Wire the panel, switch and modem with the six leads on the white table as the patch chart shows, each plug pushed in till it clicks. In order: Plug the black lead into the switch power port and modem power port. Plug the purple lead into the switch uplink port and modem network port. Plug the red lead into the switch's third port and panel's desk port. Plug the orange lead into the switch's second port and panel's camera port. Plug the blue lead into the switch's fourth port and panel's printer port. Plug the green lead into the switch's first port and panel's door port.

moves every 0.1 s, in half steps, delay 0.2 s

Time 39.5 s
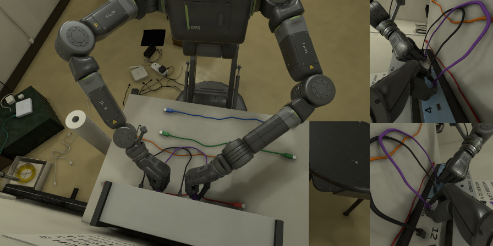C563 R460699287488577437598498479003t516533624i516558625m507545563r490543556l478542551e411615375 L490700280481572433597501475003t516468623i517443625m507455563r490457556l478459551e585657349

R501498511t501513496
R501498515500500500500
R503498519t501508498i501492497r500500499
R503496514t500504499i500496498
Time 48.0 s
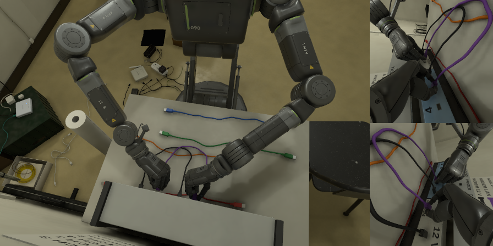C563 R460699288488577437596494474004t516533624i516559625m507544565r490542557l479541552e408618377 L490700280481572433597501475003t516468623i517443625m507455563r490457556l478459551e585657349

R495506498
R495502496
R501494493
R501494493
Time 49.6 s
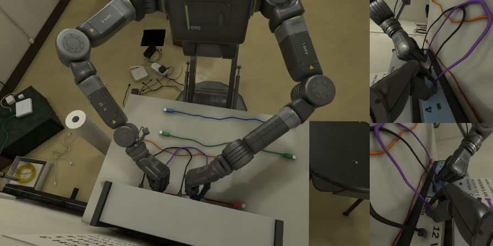C563 R459700286486568428597494475001t516535624i516557625m506544564r490542558l479541552e402629380 L490700279481570431597502475002t516467623i517444625m507455564r490457557l478459552e585658349

R499502498464502508500i508464478 L500504500458500511500
R495500496470504507500r500500499 L498502496464500510500
R494496489 L499498489
R492494484 L499494485
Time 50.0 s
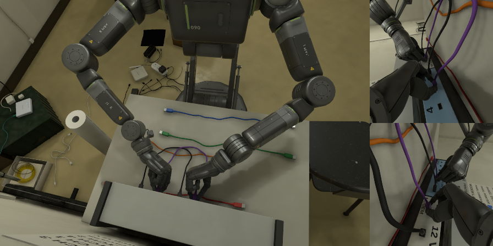C563 R459701286481550415597493475001t516535624i516558625m506545563r490543556l478541551e397651388 L490700280477550416597501475002t516467623i516444625m507455563r490457556l478459551e589666354

R491492480 L497494481
R491494480498500501500 L497494477
R490494476 L498496474
R490496476 L498496474
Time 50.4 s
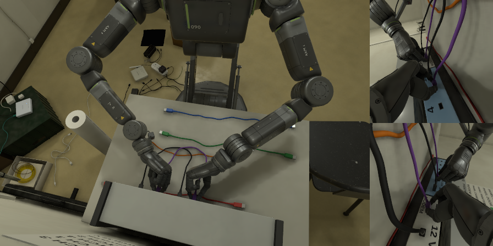C563 R459700285481548414597493475001t517536624i516558625m506545563r490543556l478541551e398652388 L490700279477548415597502474002t517466623i516444625m507455563r490457556l478459551e588666354

R489498479
hold
hold
R492500493t502531485i506468482m500501499l500501500 L500498491t503469485i507532482l501499500
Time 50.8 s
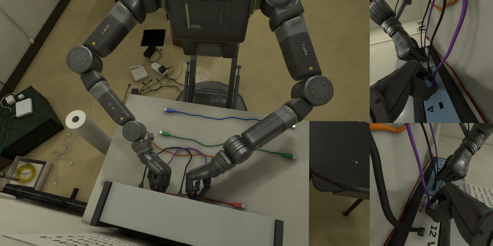C563 R459700284481548414597493475001t517536624i516558625m506545563r490543556l478541551e398652387 L490700278476548415597502474002t517466623i516444625m507455563r490457556l478459551e588664353

R495500503t501527488i505472485 L502498499t502473488i505528485
R498500510t501523491i505474488 L503498505t502476491i505526488
R499498514t501521492i504476489 L505498509t501478492i504523490
R500498513t501519493i504477490 L505496509t502480492i504522490
R499498512t502518493i504478491 L504496507t502481493i504521491
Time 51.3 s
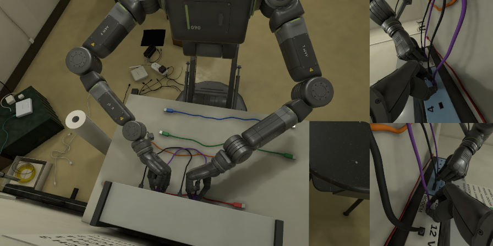C563 R459700284481547414597493475002t515536624i516559625m506546562r490543556l478542551e397653388 L490700278476547415597502474002t516467624i516444625m507455563r490457556l478458551e589667354

Rt502517494i504479491 Lt502482494i504521491
Rt502516494i503479491 Lt502483494i504520491
Rt501515495i502479491 Li504520492
R500500509t500507497i500489496 Lt501491497i502510496
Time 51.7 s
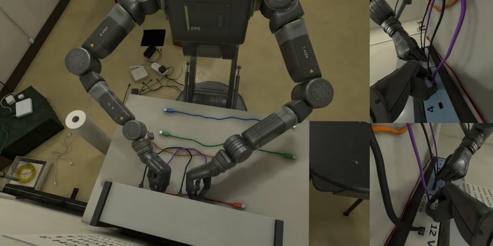C563 R458700284481547414596493475002t516536624i518560626m506546562r490543556l478542551e397653389 L490700278477547415597502474003t515467624i516443625m507455563r490457556l478458551e589667355

R499498507t501500500i501500500 L500496504t499500500i499500500
R498498505t500499500i500501500 L500498504t499501500i497499500
R500498504500500500500t500498500i501500500 Lt500501500i499499500
R501490511503500501500t500497500i500500499 L504488512505500497500t500501500i499498500
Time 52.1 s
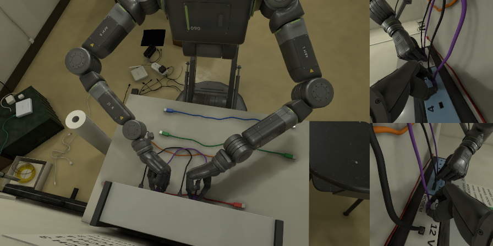C563 R458700285480547414596493475003t515536624i517563626m506546562r490543556l478542551e397653389 L490700279477547415597502474005t515468624i517442626m507455563r490457556l478458551e589667355

R505476527510500502500t500496500i500500499 L512470527515500494500t500502499i499498499
R499460546515502503500t500492500i499505499m500499504r500499504l501498502 L524454546521494493500t500507500i499492500m500501504r500501502l500502503
R490454562518508504500m500499506l500499503 L540448558524484494500t500505501i499492500r500502506l500501503e540482508
R472458571517518502500t500495501i498503500m500500506r500497504l501498505 L555456557522470495500t500503501m500501508r500501505l501502506
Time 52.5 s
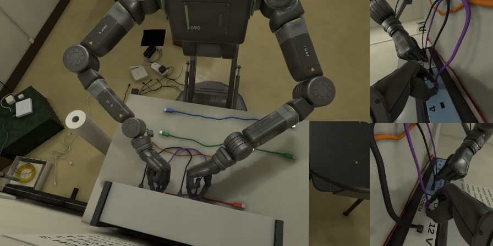C563 R458697288480550416596495474008t515532624i517565626m506545562r490543556l478542551e394645389 L492696282478553418597501475008t515470624i516440625m507455563r490457556l478458551e593664355

R453466577512528501500m500500506r500499505l500499504 L565464549517458498500m500500505l500501503
R439474580508534498500i499499500m500500502r500499505 L568474543513450500500t500499500m500499504r500500502l500500503
R431478580506538499500m500500502r500500504l500500502 L568476538511448499500m500500502r500500502l500500502
R431480571505540497500m500500502e469490553 L561480529509446500500m500500502r500500502
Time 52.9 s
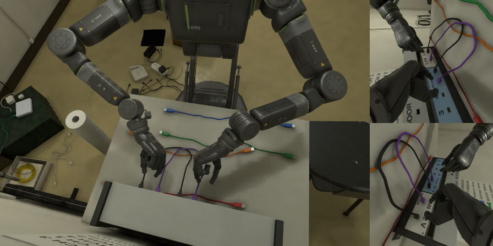C563 R450690303468557425592499460016t515526624i515569625m506544570r490540562l478540556e386636398 L504689293497564424600501497016t515475625i515432626m507456570r490459562l478460556e601665359

R430486555505542497500l501500502 L553488515507446501500m499500502r500500502
R432494525504544495500m500500502r500500501 L539500493504446500500l500500501
R436506491504546495500m500500502 L525512471502448499500m500500502
R443516465506546494500l500499501 L516518458500448500500r500501501
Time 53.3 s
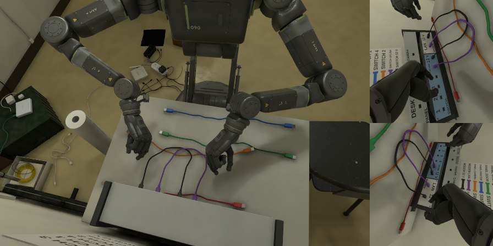C563 R435687316450561439577499436016t515526625i515568625m506544572r490540565l478540558e381635407 L517686298524569432594501534015t515474625i515432626m506456573r490459564l478460558e599669360

R447520451505546493500m500499501 L512520450500448500500
R450518449505544493500 L513518452500448500500r500501501l501501501
R455516454503538494500e528504455 L512516455499452498500
R459516461503534494500 L510516459499456498500
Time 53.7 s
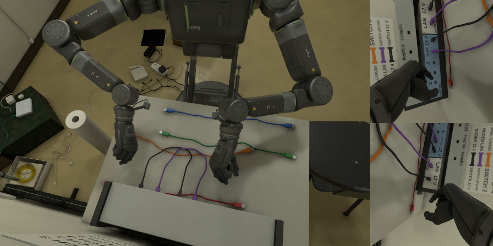C563 R422691310436566460552499415015t515526625i515568625m506544574r490540566l478539560e385638400 L521690290547570446575500566015t515474625i515432626m507456574r490460565l478460559e587673357

R465518464503530496500 L510518463500462500500e444494484
R474524468501526497500 L505524468500468500500
R485530472500520500500 L503530471500474500500
R493530479500514500500 L498534479499480498500
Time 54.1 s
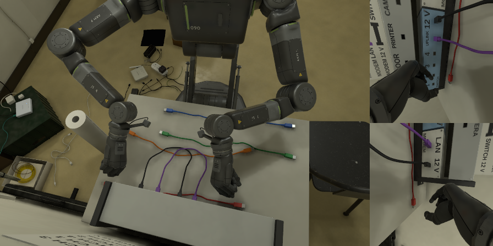C563 R414695302431569478531500405015t515526625i515568625m506543574r490540566l478539560e391639392 L524694282561570463552500585015t515474625i515432626m507456574r490460566l479461560e575672354

R497524486500508500500 L498530483497486499500
R501516493500506500500 L499520489498492501500
L501508497
hold
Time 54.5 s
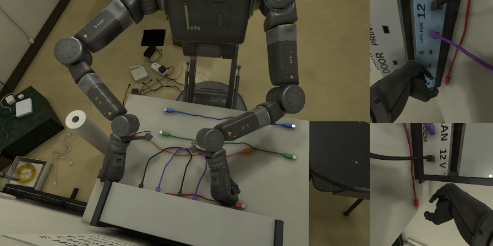C563 R412701298430570485521501402015t515526625i515568625m506543574r490540566l478539560e395643388 L524701278566569471540500592015t515474625i515432626m507456574r490460566l479461560e569673354

L502498504500500500500
R501498502
hold
hold
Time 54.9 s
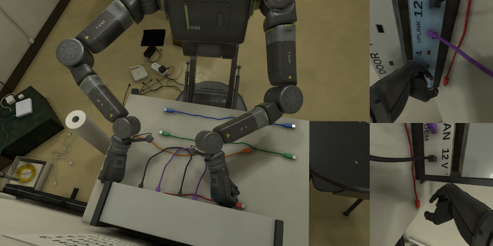C563 R412702298430570486521501402015t515526625i515568625m506543574r490540566l478539560e395643388 L523701278566569472539500592015t515474625i515432626m507456574r490460566l479461560e568673354

hold
R503496501
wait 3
R494520494 L508520494
R486542487498504501500 L512544489500502500500
R484552486 L514554488
R487544489500504500500 L512546489500502500500
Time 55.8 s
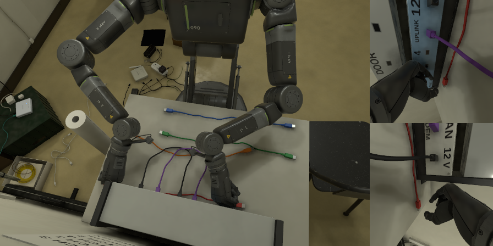C563 R411706296429569486519500402015t515526625i515568625m506543574r490540566l478539560e396645387 L525706276566569472539500592015t515474625i515432626m507456574r490460566l479461560e569675355

R493530495500502500500 L509532495
R500518500500502500500e510506493 L504520500
R503506505500512500500e514504488 L502508508498492501500
R505500509500524500500 L502502512498482501500
